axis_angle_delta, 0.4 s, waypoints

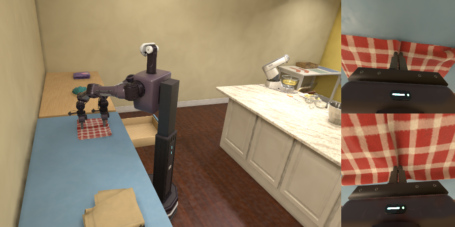R 488 37 814, 0 0 -100, 75 -66 0, 2. L 609 176 814, 1 0 -100, 76 -66 0, 2. Base. Camera -807 1471 1846, 38 -82 -42, -89 -45 8

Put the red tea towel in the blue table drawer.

right position: 0.1 -0.1 0.1; rotation: -0.80 0.43 -0.42 0.3; gripper: 0.0
left position: 0.0 0.0 0.0; rotation: -0.31 0.88 -0.37 0.2; gripper: 0.1
base: 0.0 0.0 0.0
